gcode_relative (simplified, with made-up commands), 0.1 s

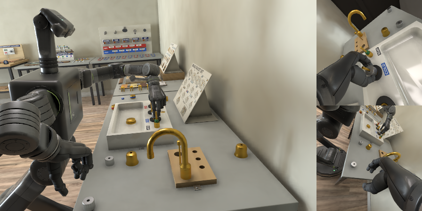R 177 -422 178, 1 1 -100, 39 92 1, 42, tips 15 18 124, 24 76 125, 6 76 125, -10 40 66, -22 39 60. L 422 156 112, 0 1 -100, -14 99 1, 28, tips 15 -26 124, 23 -69 125, 6 -68 124, -9 -40 61, -21 -40 55. Base. Camera 361 -895 519, 7 94 -33, 99 -10 -6

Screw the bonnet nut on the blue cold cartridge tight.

T1 G91 G1 X0.0 Y0.0 Z0.0 A0.0 B0.0 C0.0 S42.1
T2 G91 G1 X-0.1 Y-0.4 Z-0.1 A-0.1 B0.1 C-9.7 S12.9
T2 M100 (thumb) -0.7 5.5 3.0
T2 M100 (index) 0.2 -3.1 1.1
T2 M100 (middle) 0.1 -3.0 1.0
T2 M100 (ring) 0.0 -0.5 -1.5
